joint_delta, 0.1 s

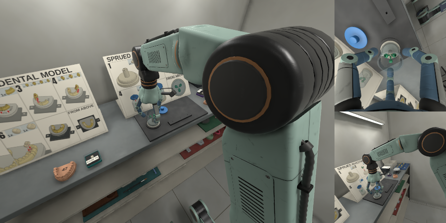R joints 1 7 88 0 72 -117, 479 -7 67, 0 0 -100, -44 90 0, 62, tips 0 -39 146, 34 20 146, -33 20 147. Torso joints 70. Base. Camera 79 165 462, 64 -40 -66, -53 -85 0

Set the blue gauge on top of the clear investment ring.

R500500500500500500504t500498500i502501500m497501500
